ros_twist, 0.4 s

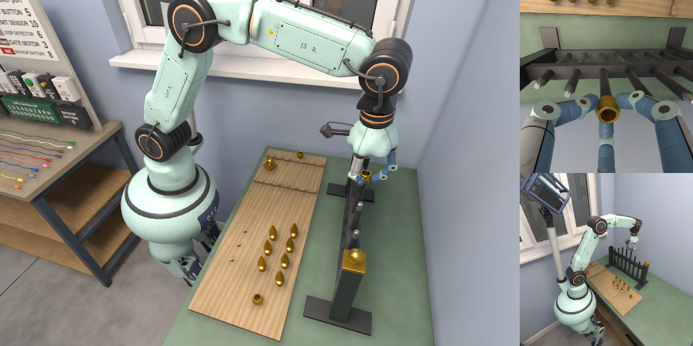R 542 -42 347, 6 7 -100, 48 87 9, 23, tips 0 -18 146, 18 10 146, -17 10 146. Base. Camera 488 -555 787, -27 70 -67, 95 32 -5

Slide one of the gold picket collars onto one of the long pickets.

twist: {linear: {x: 0.000, y: 0.000, z: -0.023}, angular: {x: 0.00, y: 0.00, z: 0.00}}
gripper: {position: 0.008}
thumb: {thumb_x: 0.000, thumb_y: 0.000, thumb_z: 0.000}
index: {index_x: 0.000, index_y: 0.000, index_z: 0.000}
middle: {middle_x: 0.000, middle_y: 0.000, middle_z: 0.000}
cmd_vel: {linear: {x: 0.000, y: 0.000}, angular: {z: 0.000}}
